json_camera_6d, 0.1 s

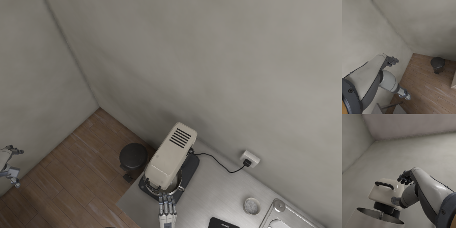R -44 382 1046, -16 -82 56, 10 -57 -81, 53, tips 15 15 124, 21 83 126, 4 82 125, -12 85 120, -28 83 109. L -530 186 795, -1 49 87, 26 84 -47, 96, tips 15 12 123, 21 -106 124, 4 -106 125, -13 -107 122, -28 -104 102. Camera 2289, 1 -49 -87
{"right": {"position": [-0.044, 0.382, 1.046], "rotation": [-0.983, 0.075, -0.168, 0.096, -0.572, -0.814], "gripper": 0.053, "thumb": [0.015, 0.015, 0.124], "index": [0.021, 0.083, 0.126], "middle": [0.004, 0.082, 0.125], "ring": [-0.012, 0.085, 0.120], "little": [-0.028, 0.083, 0.109]}, "left": {"position": [-0.530, 0.186, 0.795], "rotation": [0.966, -0.224, 0.131, 0.259, 0.844, -0.470], "gripper": 0.096, "thumb": [0.015, 0.012, 0.123], "index": [0.021, -0.106, 0.124], "middle": [0.004, -0.106, 0.125], "ring": [-0.013, -0.107, 0.122], "little": [-0.028, -0.104, 0.102]}}

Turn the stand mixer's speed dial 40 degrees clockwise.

{"right": {"position": [0.005, 0.367, 1.052], "rotation": [-0.967, 0.022, -0.253, 0.182, -0.635, -0.750], "gripper": 0.056, "thumb": [0.015, 0.012, 0.124], "index": [0.021, 0.083, 0.125], "middle": [0.004, 0.083, 0.125], "ring": [-0.012, 0.084, 0.121], "little": [-0.028, 0.085, 0.109]}, "left": {"position": [-0.530, 0.186, 0.796], "rotation": [0.966, -0.224, 0.131, 0.259, 0.844, -0.470], "gripper": 0.096, "thumb": [0.015, 0.012, 0.123], "index": [0.021, -0.106, 0.124], "middle": [0.004, -0.106, 0.125], "ring": [-0.013, -0.107, 0.122], "little": [-0.028, -0.104, 0.102]}}
